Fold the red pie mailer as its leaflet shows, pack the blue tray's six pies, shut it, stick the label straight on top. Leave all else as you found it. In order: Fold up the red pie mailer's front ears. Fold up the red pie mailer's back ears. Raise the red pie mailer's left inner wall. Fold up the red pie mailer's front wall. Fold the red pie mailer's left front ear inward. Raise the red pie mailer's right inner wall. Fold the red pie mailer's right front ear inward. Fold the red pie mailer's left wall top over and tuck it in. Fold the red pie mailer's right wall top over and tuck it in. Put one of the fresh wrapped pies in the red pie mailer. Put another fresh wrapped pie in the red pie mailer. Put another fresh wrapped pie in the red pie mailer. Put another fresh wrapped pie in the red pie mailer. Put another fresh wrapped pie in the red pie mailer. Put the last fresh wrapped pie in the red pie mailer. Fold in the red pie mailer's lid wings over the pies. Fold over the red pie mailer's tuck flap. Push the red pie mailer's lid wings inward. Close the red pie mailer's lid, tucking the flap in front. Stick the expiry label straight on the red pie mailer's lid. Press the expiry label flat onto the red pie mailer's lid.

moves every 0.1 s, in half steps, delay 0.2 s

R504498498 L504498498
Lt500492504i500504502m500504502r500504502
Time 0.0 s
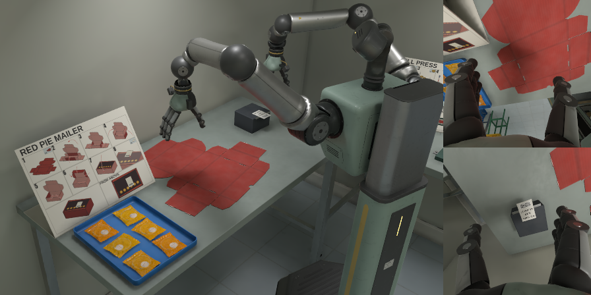C532 R561709714500600500415500447126t500425645i523574647m500574647r477574647e636627697 L474710619501600500585499552126t500576645i523426647m500426647r477426647e518621558

Lt500462511i500514506m500514506r500514506
L502498500t500428507i500537510m500537510r500537510
Lt500403490i500558508m500558508r500558508
Lt500411476i500547505m500547505r500547505
hold
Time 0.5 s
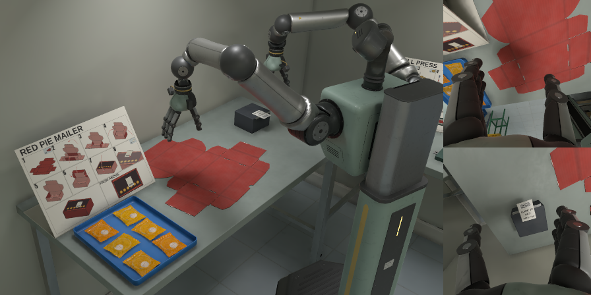C532 R561709714500600500415500447126t500425645i523574647m500574647r477574647e636627697 L474710619501600500585499552094t500550654i523438652m500438652r477438652e518621558

Lt500473485
Lt500491494i500509498m500515498r500509498
Lt500495495i500512490m500527489r500512490
Lt500509500i500509472m500524472r500509472
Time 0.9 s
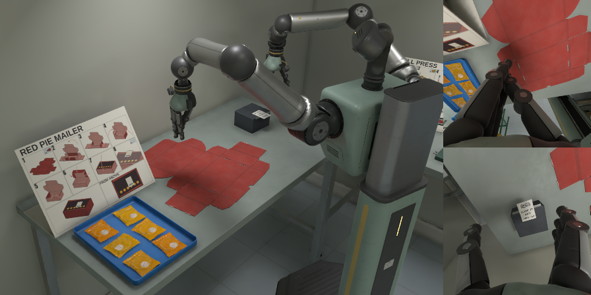C532 R561709714500600500415500447126t500425645i523574647m500574647r477574647e636627697 L474710620501600500585499552000t500480644i523483657m500469658r477483657e518621558

Lt500516499i500502458m500518457r500502458
Lt500518500i500494464m500513457r500494464
Li500491480m500514465r500491480
Lt500508500m500505482
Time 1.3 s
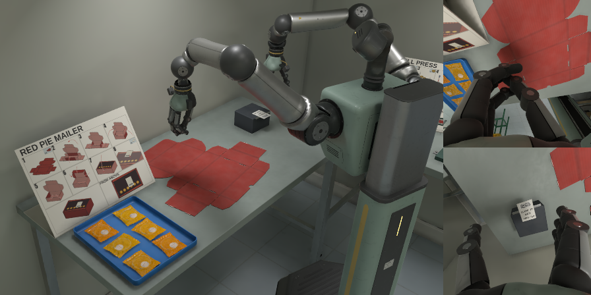C532 R561709714500600500415500447126t500425645i523574647m500574647r477574647e636627697 L474710620501600500585499552000t500483641i523499632m500473645r477499632e518621558

Lt500505500i500495497m500499494r500495497
Lt500502500i500497497m500500498r500497497
Rt500507503i500496502m500496502r500496502 Lt500501500i500498497r500498497
Rt500532510i500481507m500481507r500481507 Lt500501501m500501499
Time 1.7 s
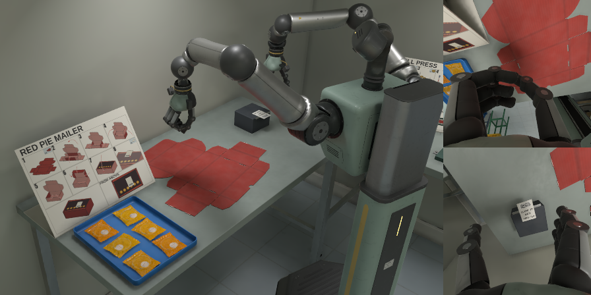C532 R561709714500600500415500447126t500425645i523574647m500574647r477574647e636627697 L474710620501600500585499552000t500499643i523491612m500487610r477491612e518621558

Rt500566508i500458510m500458510r500458510 Li500500499r500500499
Rt500593493i500446508m500446508r500446508 Lt500500501m500501499
Rt500593476i500450502m500450502r500450502
Rt500567473i500468499m500468499r500468499 Lt500499501m500501499
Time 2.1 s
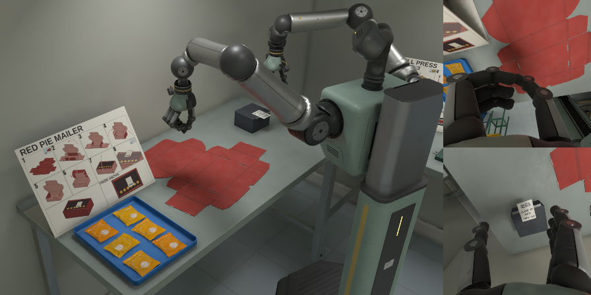C532 R561709714500600500415500447094t500447653i523558653m500558653r477558653e636627697 L474710620501600500585499552000t500501644i523489609m500488609r477489609e518621558

Rt500532483i500490499m500490499r500490499
Rt500513492i500497499m500491499r500497499
Rt500507494i500494492m500473488r500494492
Rt500492500i500493474m500477473r500493474
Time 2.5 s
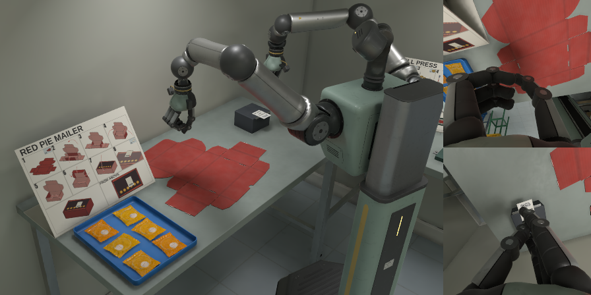C532 R561709714500600500415500447000t500518645i523513656m500528658r477513656e636627697 L474710620501600500585499552000t500501645i523489608m500488608r477489608e518621558

Rt500484500i500498459m500480456r500498459
Rt500482500i500505461m500487459r500505461
Rt500481503i500508479m500486467r500508479
Rt500492500m500497485
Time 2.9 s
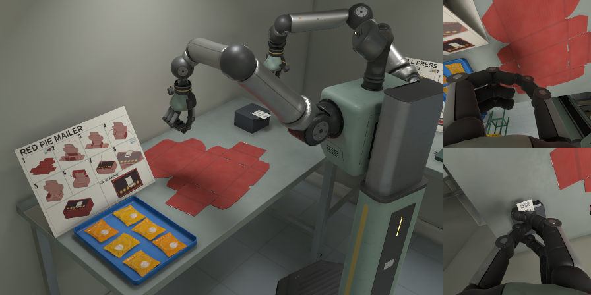C532 R561709714500600500415500447000t500517643i523502641m500526650r477502641e636627697 L474710620501600500585499552000t500500645i523489608m500489608r477489608e518621558

Rt500495500i500504497m500501496r500504497
Rt500500499m500500496
R502496500i500502497m500499496r500502497 L502494498
R502488500t500501500e494492500 L502486498e498490504
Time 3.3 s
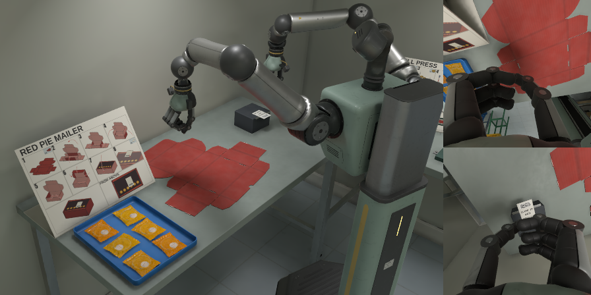C532 R561709714500600500415500447000t500500644i523509611m500514613r477509611e636627697 L474710620501600500585499552000t500500645i523489608m500489608r477489608e518621558

R504476498t500499501m500499498e496480500 L504476498e498478504
R504466498e496470500 L504466500e498468504
R504458498t500500501m500499499e496464498 L504456500e498462506
R502448500e494456496 L502446500e502454506
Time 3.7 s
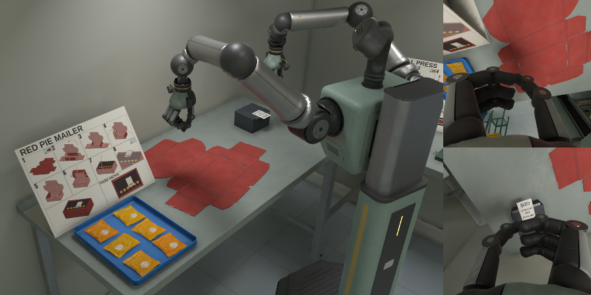C532 R561706714500600500415500447000t500500644i523511608m500513609r477511608e636625697 L474707619501600500585499552000t500500645i523489608m500489608r477489608e518618558

R502448498e494456496 L502448498e502454506
R504454498m500499500e494458498 L504454498e500456506
R504456498e496460498 L504456498e498458506
R502456500e496460498 L504454500e498458506
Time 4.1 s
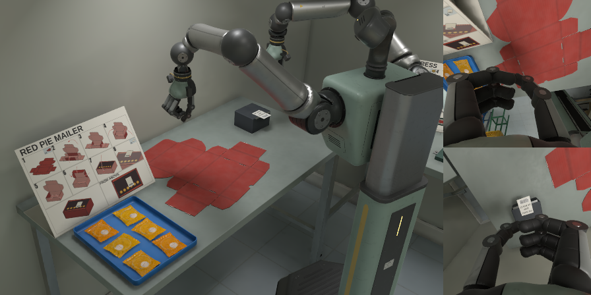C532 R561696714500600501415500448000t500500645i523511608m500512608r477511608e636615696 L474697620501600500586499552000t500500645i523489608m500489608r477489608e518609559

R502458500e494462500 L504456500e496460504
R504460498e496462500 L504458498e496460504
R504458498e496460500 L502458498e498458506
R504454498e496458498 L502454500e498456506
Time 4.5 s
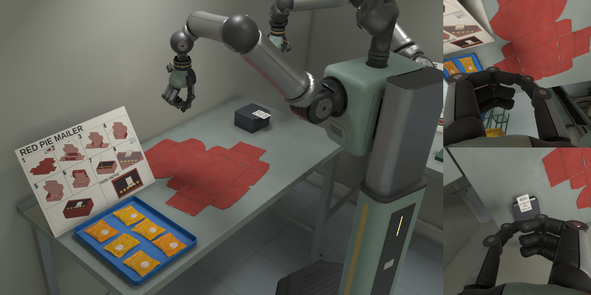C532 R561686714500600500415500447000t500500645i523511608m500511608r477511608e636606696 L474687620501600500585499552000t500500645i523489608m500489608r477489608e518600558

R504456500e494462500 L504456498e498458506
R504456500e494462500 L504454498e498458504
R502456498e494460500 L504456500e498458506
R504456498e494460498 L502456500e498458506
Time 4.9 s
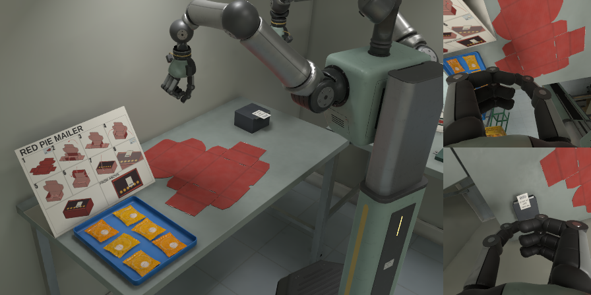C532 R561678714500600500415500447000t500500645i523511608m500511608r477511608e636597696 L474679620501600500585499552000t500500645i523489608m500489608r477489608e518590559

R504456498e496460498 L502456498e498458506
R504458498e496460498 L504456498e498460504
R504460498e494462500 L504458498e498460504
R504458500e494462500 L504456498e498460506
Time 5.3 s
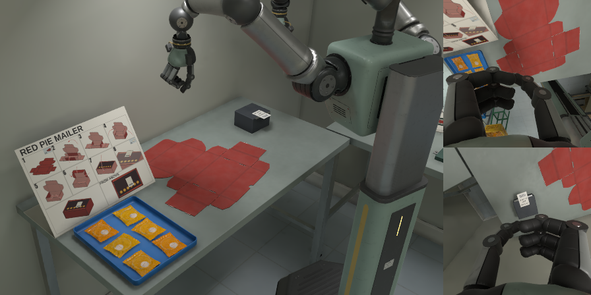C532 R561668714500600500415500447000t500500645i523511608m500511608r477511608e636587696 L474669620501600500585499552000t500500645i523489608m500489608r477489608e518581559

R502462500e494464500 L504462498e496462506
R502470498e494466504 L504470500e492466504
R504482498e496480504 L502480500e494478504
hold
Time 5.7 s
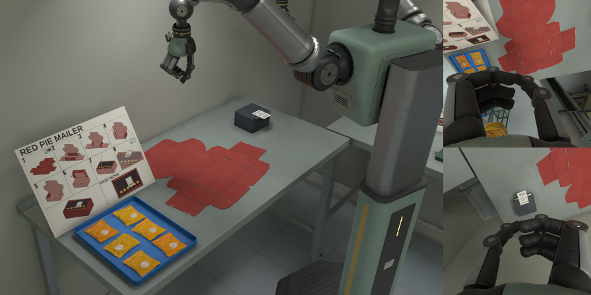C532 R561659714500600500415500447000t500500645i523511608m500511608r477511608e636578696 L474660619501600500585499552000t500500645i523489608m500489608r477489608e518572558

hold
L504496498
hold
hold
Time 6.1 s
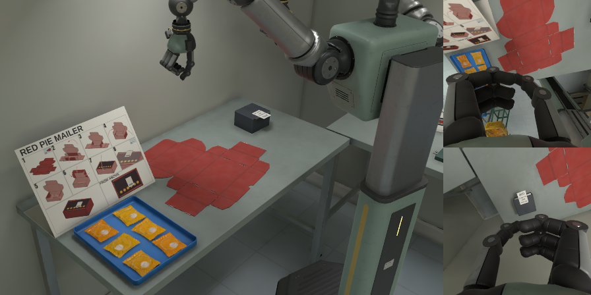C532 R561657714500600500415500447000t500500645i523511608m500511608r477511608e636576697 L474658620501600500585499552000t500500645i523489608m500489608r477489608e517569558

B499500501
B492501509
B481503524
B468505540
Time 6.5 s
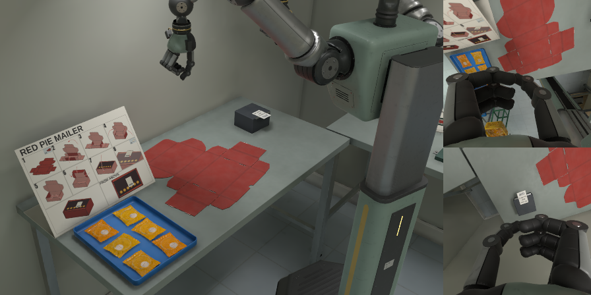C532 R561657714500600500415500447000t500500645i523511608m500511608r477511608e636576697 L474658619501600500585499552000t500500645i523489608m500489608r477489608e518569558

B456506553
B447506563
B444506567
B442507569
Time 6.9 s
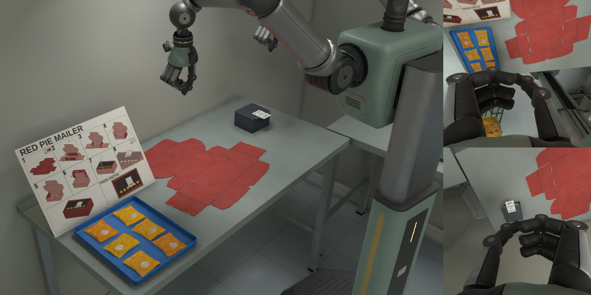C532 R552657689500600500423500437000t500500645i523511608m500511608r477511608e631575685 L479658584501600500578499563000t500500645i523489608m500489608r477489608e528569532

B443506569
B450505562
B457505554
B469504539
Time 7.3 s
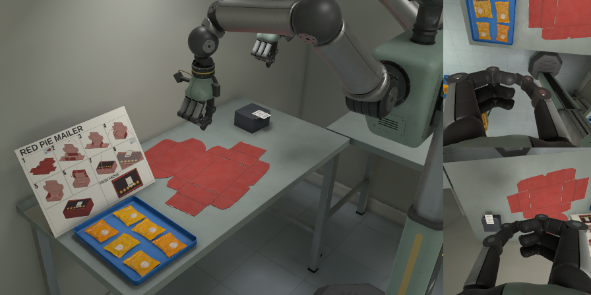C532 R547657647500600501437500422000t500500645i523511608m500511608r477511608e624575660 L497658529501600501563499577000t500500645i523489608m500489608r477489608e554569491

B480503526
hold
hold
B500500500
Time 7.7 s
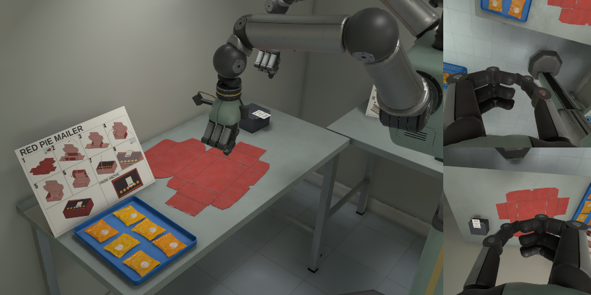C532 R548657625500600501446501416000t500500645i523511608m500511608r477511608e622576644 L511658502500600501555499584000t500500645i523489608m500489608r477489608e574569468

hold
L509498486502494500500
L509498478504488502500
R506496496 L503502478506480502500
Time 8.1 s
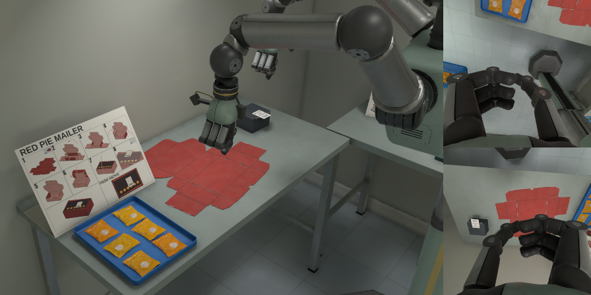C532 R546658628500600500446500416000t500500645i523511608m500511608r477511608e622576643 L509658505501600500554499584000t500500645i523489608m500489608r477489608e575569468

L497508480508474500500
L493514476510466499500e501522474
L496520468512458497500e506526468
L500522462512452497500e506534462
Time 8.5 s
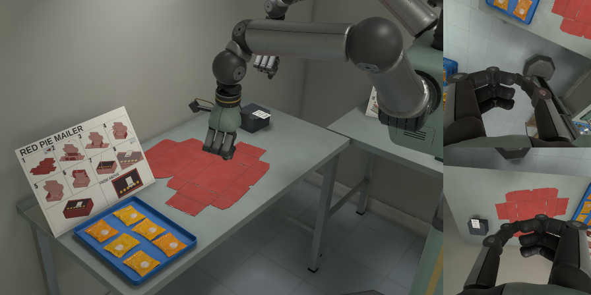C532 R547657626500600501446500416000t500500645i523511608m500511608r477511608e622576643 L509660499500600506539495592000t500500645i523489608m500489608r477489608e576572462

L502530460514446495500e505544456
L502538464516444493500e502550458
L502550468519438489500e501560456
L501558476519434483500
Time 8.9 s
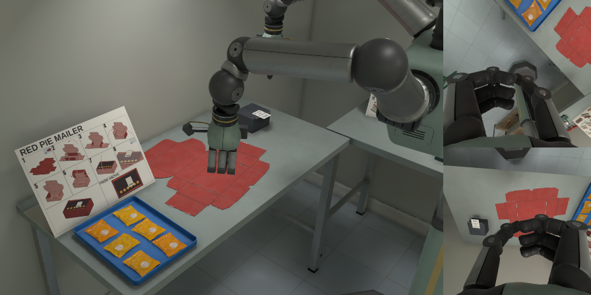C532 R547657626500600500446500416000t500500645i523511608m500511608r477511608e622575643 L508665492500599514508486599000t500500645i523489608m500489608r477489608e579580454

L503566486519432479500
L504574498519434477500
L507578512518434473500e486586473
L509584527518434467500e477594481
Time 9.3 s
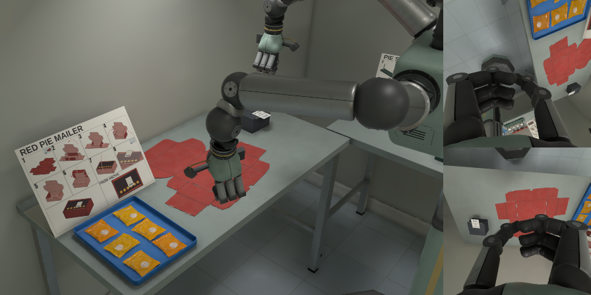C532 R547657626500600500446500416000t500500645i523511608m500511608r477511608e622576643 L508680488502595531453474584000t500500645i523489608m500489608r477489608e579594444

L508586543516436463500e471596490
L507586560514438461500e464592504
L506584576510440459500e457592518
L507576587507446456500e452584527
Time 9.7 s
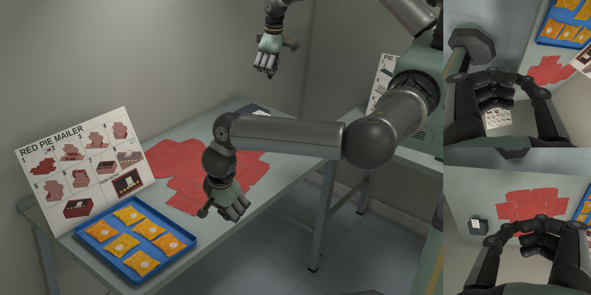C532 R547657626500600500446500416000t500500645i523511608m500511608r477511608e622575643 L509698495507589545414483549000t500500645i523489608m500489608r477489608e575613440

L508570601503450456500e446578539
L510560605496454458500e443564545
L510550611492456457500e439558559
L505538616488458459500e438544569
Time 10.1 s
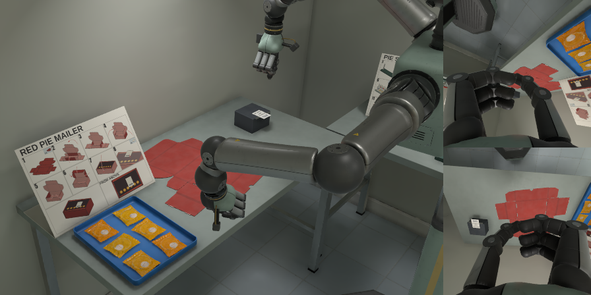C532 R547657626500600500446500416000t500500645i523511608m500511608r477511608e622576643 L510714515517584552401512512000t500500645i523489608m500489608r477489608e566630444

L508534613484462463500e438532575
L504522602482466471500e440516575
L505514596479468475500e446508577
L501506588477468479500e447498579
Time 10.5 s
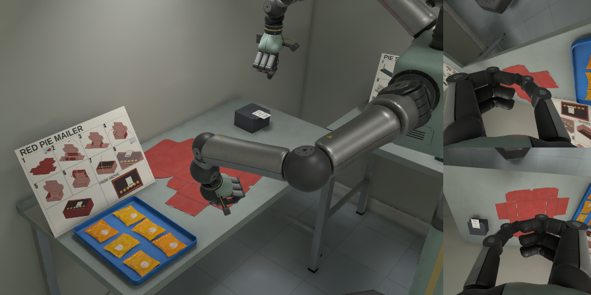C532 R547657626500600500446500416000t500500645i523511608m500511608r477511608e622576643 L511723539525583550410539481000t500500645i523489608m500489608r477489608e553640458

L500500578475470483500e453486579
L494494570475472489500e459480578
L491490560474472493500e466474574
L487486551476472497500e470470568
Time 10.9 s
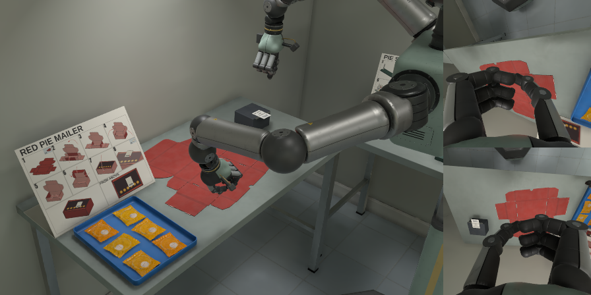C532 R547657626500600500446500416000t500500645i523511608m500511608r477511608e622575643 L510724557528587541424546454000t500500645i523489608m500489608r477489608e542639474

L486484543478474501500e474468563
L484482535480476503500e481470557
L484480529482478503500e483472553
L485480521486480505500e489472545
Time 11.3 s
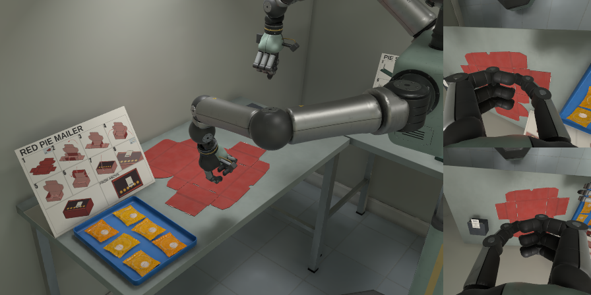C532 R547657626500600500446500416000t500500645i523511608m500511608r477511608e622575643 L507722566523592531434539435000t500500645i523489608m500489608r477489608e536633488

Re494500496 L485480519488484505500e492472540
L489486513490486505500e494480532
L494490508492490504500e497488526
L496488506496494502500e497490520
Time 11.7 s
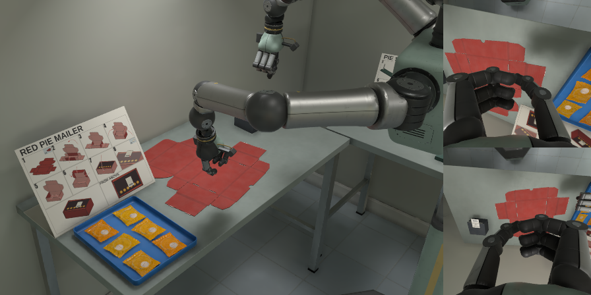C532 R547657626500600500446500416000t500500645i523511608m500511608r477511608e622574643 L502719572516596523445527421000t500500645i523489608m500489608r477489608e534626496

Le497496512
hold
L504496502500500502500
hold
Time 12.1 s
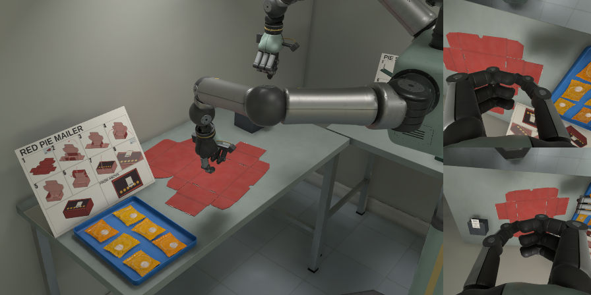C532 R547657626500600500446500416000t500500645i523511608m500511608r477511608e622575643 L501717572514597520448525418000t500500645i523489608m500489608r477489608e533624499

hold
R506522506 L500528500498500500500
R507552512498498498500 L498562500
R507584524494498496500 L500594500498502498500
